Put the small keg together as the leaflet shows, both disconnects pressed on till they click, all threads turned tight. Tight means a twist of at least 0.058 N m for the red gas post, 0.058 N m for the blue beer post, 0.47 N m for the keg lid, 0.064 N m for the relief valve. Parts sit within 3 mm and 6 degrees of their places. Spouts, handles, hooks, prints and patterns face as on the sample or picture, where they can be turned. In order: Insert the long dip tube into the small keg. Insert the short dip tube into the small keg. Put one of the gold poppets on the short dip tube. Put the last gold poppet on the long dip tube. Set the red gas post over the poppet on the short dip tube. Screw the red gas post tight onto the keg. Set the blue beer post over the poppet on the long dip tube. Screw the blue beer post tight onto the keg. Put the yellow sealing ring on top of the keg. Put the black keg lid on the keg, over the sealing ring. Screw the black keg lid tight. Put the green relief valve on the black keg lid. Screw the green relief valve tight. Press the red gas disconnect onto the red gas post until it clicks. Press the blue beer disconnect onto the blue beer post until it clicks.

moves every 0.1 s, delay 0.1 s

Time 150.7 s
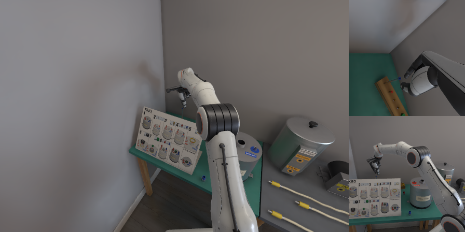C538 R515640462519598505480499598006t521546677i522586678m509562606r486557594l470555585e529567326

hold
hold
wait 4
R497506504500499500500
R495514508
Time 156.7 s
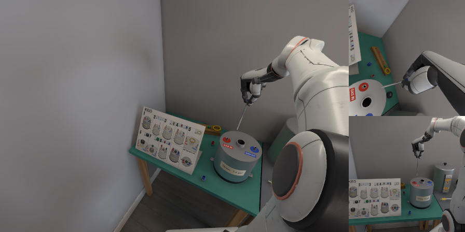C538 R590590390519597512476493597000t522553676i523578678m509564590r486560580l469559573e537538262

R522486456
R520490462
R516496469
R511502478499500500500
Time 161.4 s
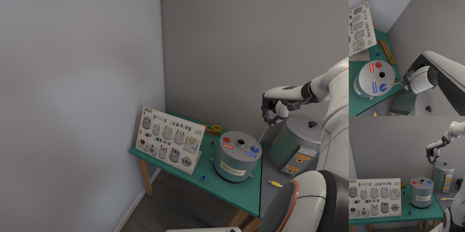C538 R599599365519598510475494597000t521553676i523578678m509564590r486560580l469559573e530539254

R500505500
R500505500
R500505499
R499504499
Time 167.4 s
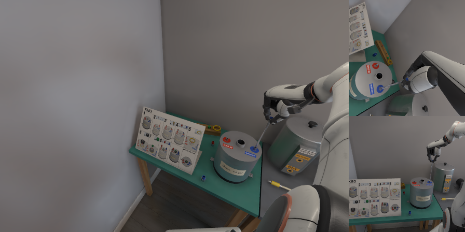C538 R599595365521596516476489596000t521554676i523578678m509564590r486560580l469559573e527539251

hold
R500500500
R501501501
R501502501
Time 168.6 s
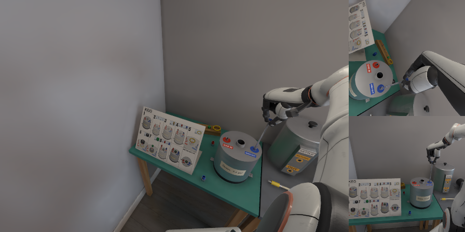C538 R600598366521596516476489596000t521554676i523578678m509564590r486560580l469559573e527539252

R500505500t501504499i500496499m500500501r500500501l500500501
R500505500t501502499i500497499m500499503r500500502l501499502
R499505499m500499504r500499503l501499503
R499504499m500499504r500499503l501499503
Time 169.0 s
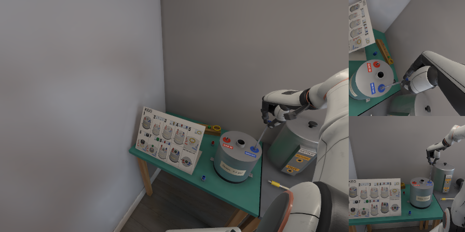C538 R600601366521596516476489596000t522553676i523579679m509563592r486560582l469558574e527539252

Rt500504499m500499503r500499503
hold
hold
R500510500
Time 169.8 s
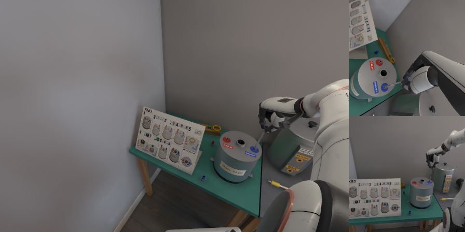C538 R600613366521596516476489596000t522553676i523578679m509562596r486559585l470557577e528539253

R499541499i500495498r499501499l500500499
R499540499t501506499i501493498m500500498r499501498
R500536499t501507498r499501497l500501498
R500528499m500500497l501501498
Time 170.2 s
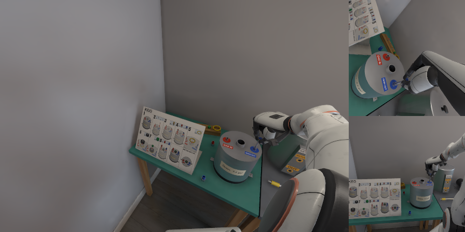C538 R600630365521596516476489596000t522554677i523578678m509563594r486560583l469557576e531539256

R499519500r500501498l501501498
R499509500m500501498r500501498
Rt500504499i500495499r500500499
Rt500503499i500497499m500500502r500499502l501499502
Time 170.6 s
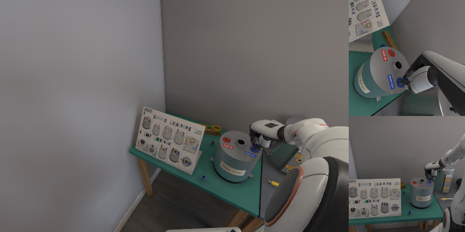C538 R600638365521596516476489596000t522554676i524578679m509563591r486560581l469559574e532538257

Rm500499504r500499503l501499503
Rt500502499i500497499m500499502l501499502
Rt500501500i500499500m500500499r500500499l500501499
Rt500499500i500501500m500500497r500501497l500501498
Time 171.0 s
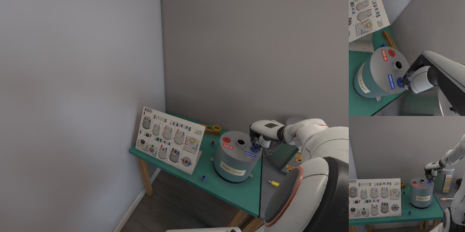C538 R600638365521596516476489596000t522554676i523578679m509563594r486559584l470558576e532538257

Rt500499500i500501500m500501498
Rt500498500i500502500l500500499
Rt500498500i500503500
Rt500495500i499507500m500499502r500499502l501499501
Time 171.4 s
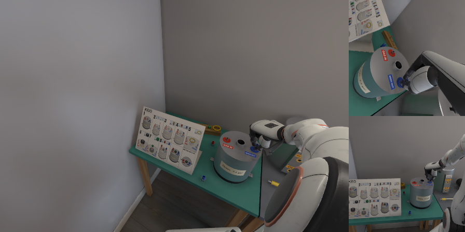C538 R600638365521596516476489596000t522552677i523579679m509564592r486560581l469558574e532538257

Rt500494500i499507500m500500503r500500505l501498505
Rm500497506r500499506l501499505
Rt500499500m500498507r500499503l500499503
R500498501m500500504r500500503l500500502
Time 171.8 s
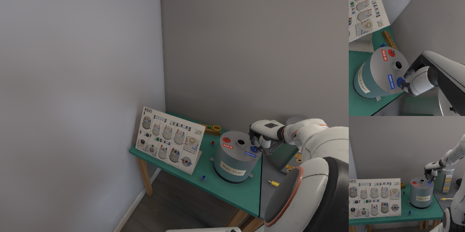C538 R600638365521596516476489596007t521546677i522586679m509562597r486559587l469557579e532538257

R498491507m499500503r500500503l500500502
R494485516499500501500i500499499m499500503r500501504l501500502
R489490530499500502500m500499505r500500503l501500502
R485498542498499502500m500500503r500500503l501500502
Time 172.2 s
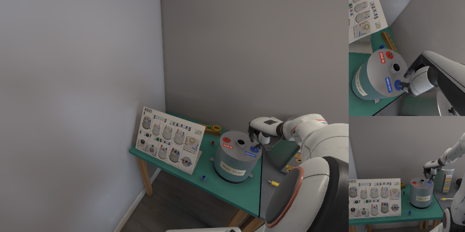C538 R598634371520597515476490597006t522547677i522586678m509561601r486559590l469556581e535538259

R483503548498499502500m500501503r500499502l500500502
R482503549499500503500l500500502
R482503549500500503500r500499501l500499502
R481503549500500502500r500499501l501499501
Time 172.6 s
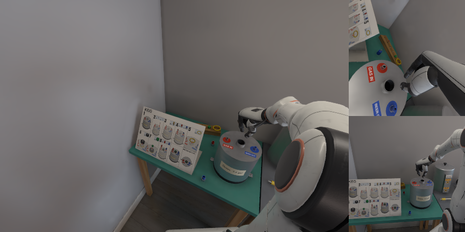C538 R591635388517598512476493597006t522547677i522586678m509562605r486558593l469556583e541539268

R479503548500500502500l501499501
R477502547500500503500
R475502545500500503500
R472503544500500503500
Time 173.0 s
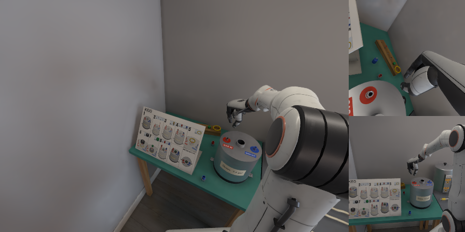C538 R581637412512599508476495597006t522547677i522586678m509562605r486558594l470555585e548543287

R470503542500500503500
R468503540500499502500
R465502539500499502500
R463502537500500503500
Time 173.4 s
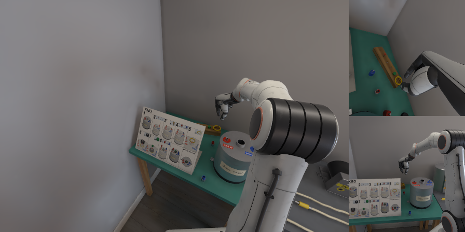C538 R568638430509599506476497597006t522547677i522586678m509562605r486558594l470555585e548549301

R462503534500500503500
R461503532500500503500
R460506531500500503500
R459511530500500503500
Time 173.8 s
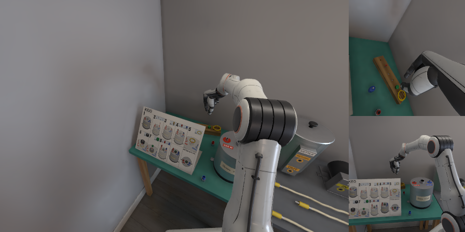C538 R551640445505600503476498597006t522547677i522586678m509562605r486558594l470555585e545556314

R462520528499500503500
R467527525499500503500
R474536520
R479542516501500502500
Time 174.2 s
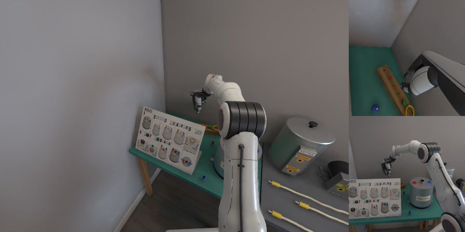C538 R535650457501600500476500597006t522547677i522586678m509562605r486558594l470555585e541567326

R486544509
R493540505
R497533501
R499525500
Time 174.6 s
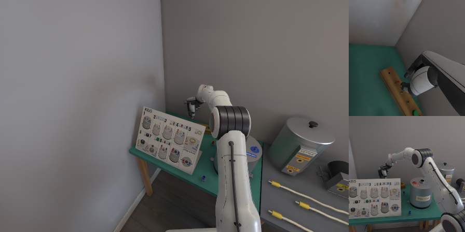C538 R529668461500600500476500597006t522547677i522586678m509562605r486558594l470555585e540574331

R501512499
hold
R501499499
hold
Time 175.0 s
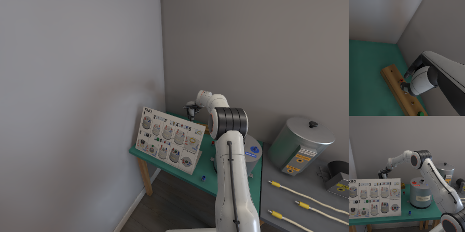C538 R529673461500600501476499597006t522547677i522586678m509562605r486558594l470555585e540575332

hold
hold
hold
hold
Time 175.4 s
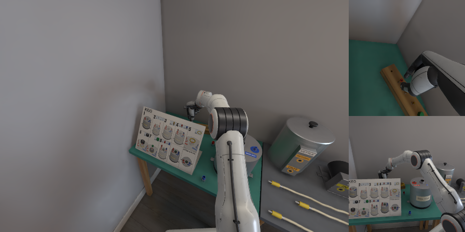C538 R529673461500600501476499597006t522547677i522586678m509562605r486558594l470555585e540575332

hold
hold
hold
hold
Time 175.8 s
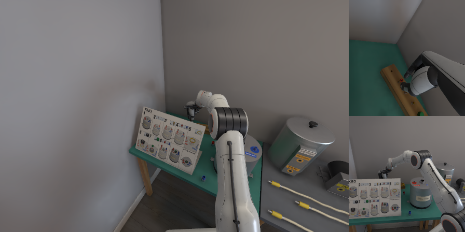C538 R529673461500600501476499597006t522547677i522586678m509562605r486558594l470555585e540575332

hold
hold
hold
hold
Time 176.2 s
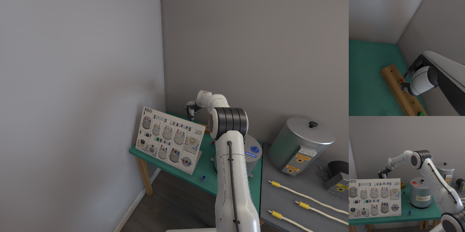C538 R529673461500600501476499597006t522547677i522586678m509562605r486558594l470555585e540575332

hold
hold
hold
hold
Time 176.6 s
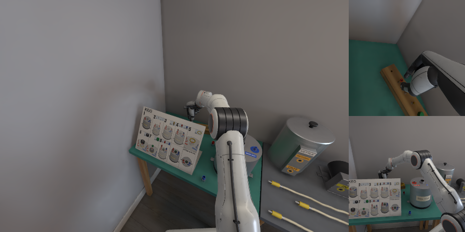C538 R529673461500600501476499597006t522547677i522586678m509562605r486558594l470555585e540575332

hold
hold
hold
R498509501
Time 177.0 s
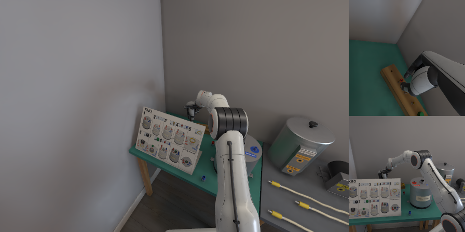C538 R529673461500600501476499597006t522547677i522586678m509562605r486558594l470555585e540575332

R497518503
R497521502
R499515501
R500507499
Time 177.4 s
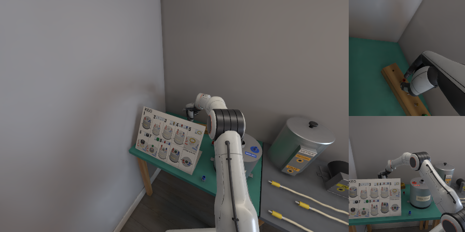C538 R528680462500600500476499597006t522547677i522586678m509562605r486558594l470555585e539579335

R500501499
hold
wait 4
Rt500505500i500497500
hold
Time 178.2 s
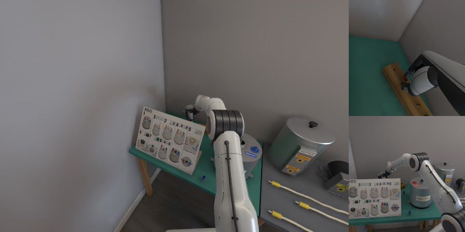C538 R528682462500600501476499597006t522547677i522586678m509562605r486558594l470555585e539579335

Ri500496500
Rt499504500i500496500
Rt499504500i500496500
Rt500504500i501496500
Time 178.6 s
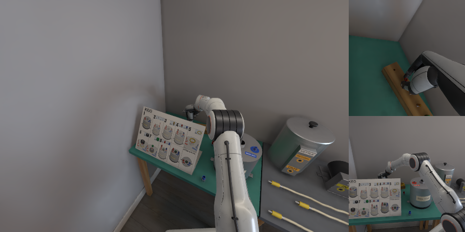C538 R528682462500600501476499597000t521552677i523582678m509562605r486558594l470555585e539579335

Rt500501500i500499500
Rt501504498i501496498m500500498r500500498l500501498
Rt501506498i501494498m500499495r500500496l501500496
Rt501506498i501494498r500500496l501501496
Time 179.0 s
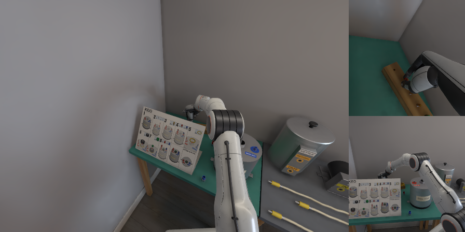C538 R528682462500600501476499597000t521554676i523580678m509562604r486558593l470556583e539579335

Rt501506498i501494498m500500495r500500496l501501496
Rm500500495r500500496l501501496
Rr500500496
Rm500500496r499501496l500501497
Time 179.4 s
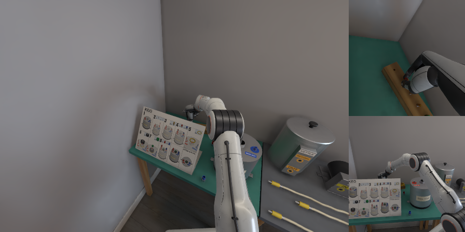C538 R528682462500600501476499597000t522554676i523579678m509562597r486557587l470557578e539579335

Rm500500496r499501496l500501497
R501491499
R501477499m500501496r500501497l500501498
R505466491
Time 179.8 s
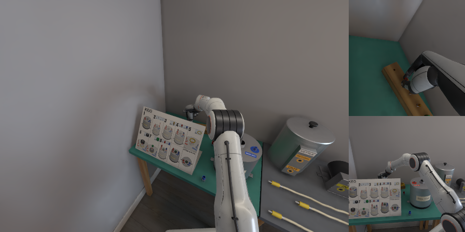C538 R528681462500600501476499597000t522554676i523579678m509562594r486558583l470558575e539579335

R512464477501500500500
R518467465m500501499r500502498l500501499
R521469459
R522472458500500500500
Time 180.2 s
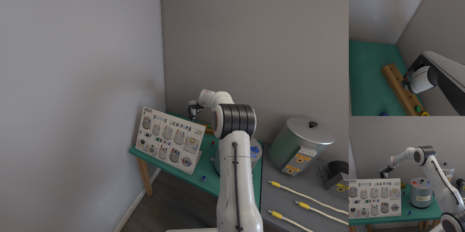C538 R534665452500600503476497597000t522554676i523579677m509564591r486560581l469559573e541562321

R522472457
R522472457499500500500
R522472458499500500500
R522472458
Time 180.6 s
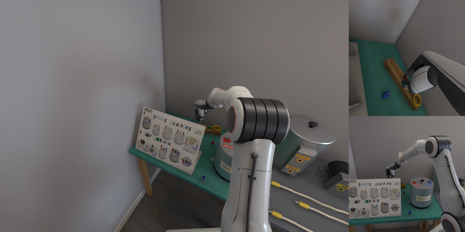C538 R543653434500600505477495597000t522554676i523579677m509564590r486560580l469559573e543549303

R522472458499500500500
R523473457
R523472457499500501500
R522472458
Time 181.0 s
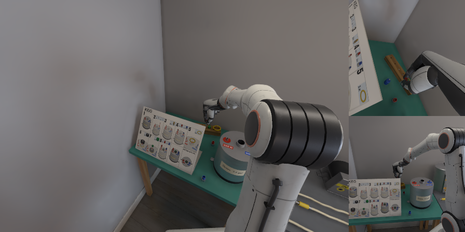C538 R553641415500600506477494597000t522554676i523579677m509564590r486560580l469559573e543542285

R522472457499500500500
R522472457
R523472457499500500500
R522474460499500500500
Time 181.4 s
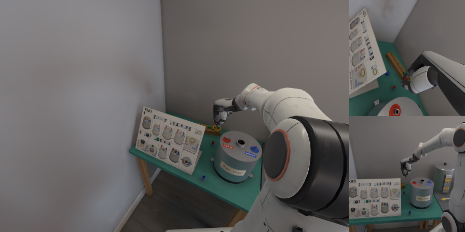C538 R562629397499600507477493597000t522554676i523579677m509564590r486560580l469559573e539539267

R520476462499500500500
R516486470
R510503482
R505511492
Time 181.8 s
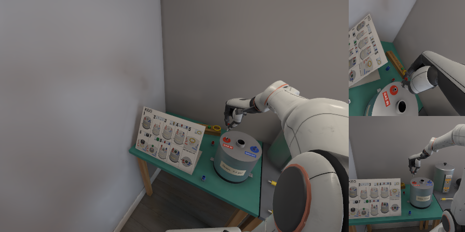C538 R570621383499600509478491597000t522554676i523579677m509564590r486560580l469559573e535538258

R502507497
hold
hold
hold
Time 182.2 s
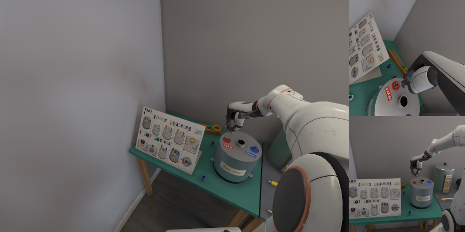C538 R570624382499600507478493597000t522554676i523579677m509564590r486560580l469559573e535538259

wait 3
R500501500
R500503500
R500504499501500500500
R500504499
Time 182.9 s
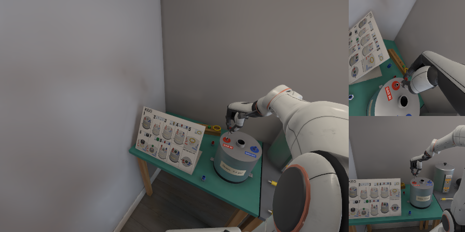C538 R570625382499600507478493597000t522554676i523579677m509564590r486560580l469559573e535538259

R500504499
R500505499
R500505499
R500504500
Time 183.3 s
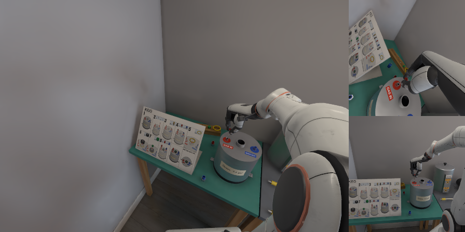C538 R570627382499600508478492597000t522554676i523579677m509564590r486560580l469559573e536538259

R500504500
R500505499
R500505499
R500504499
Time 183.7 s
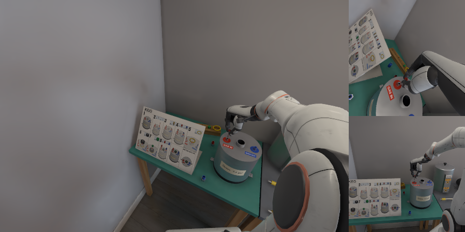C538 R570630382499600508478492597000t522554676i523579677m509564590r486560580l469559573e536538260

R500503500
R500503500
R500503500
R500503499
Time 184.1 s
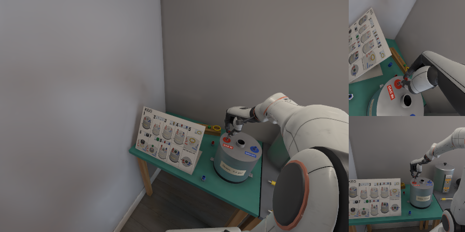C538 R570631382499600508478492597000t522554676i523579677m509564590r486560580l469559573e536538260

R500502499
R500502499
R500503500
R500505500
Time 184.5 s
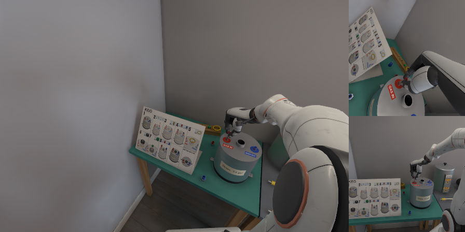C538 R570633382499600508478492597000t522554676i523579677m509564590r486560580l469559573e536538261

R500505499
R500505499
R500505499
R500505499
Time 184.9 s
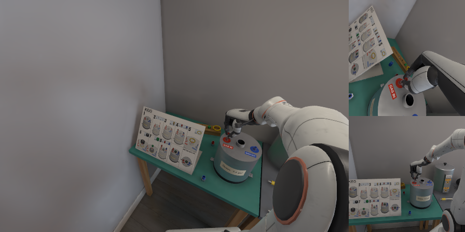C538 R570635382499600508478492597000t522554676i523579677m509564590r486560580l469559573e537538261

R500505500
R500505500
R500503499
R500501499
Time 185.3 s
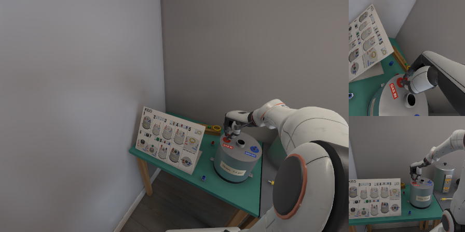C538 R570637382499600507478493597000t522554676i523579677m509564590r486560580l469559573e537538262

hold
hold
hold
Rt501503499i500497499
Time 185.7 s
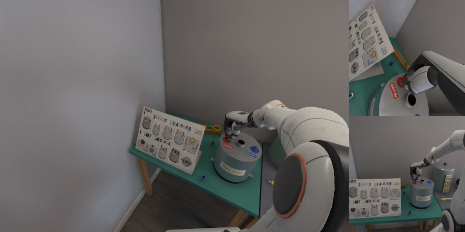C538 R570638382499600508478492597000t522555676i523579677m509564590r486560580l469559573e537538262

Rt500499500i500499500
Ri500501500
Rt500499500i500502500
Rt500498500i500503500
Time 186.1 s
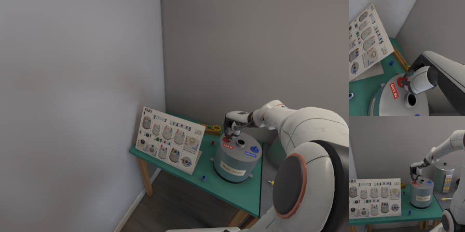C538 R570638382499600508478492597000t522553676i523580678m509564591r486560580l469559573e537538262

Rt500497500i500503500
Ri499503500
Rt500497500m500498505r500498505l500499502
Ri499502500m500497505r500498506
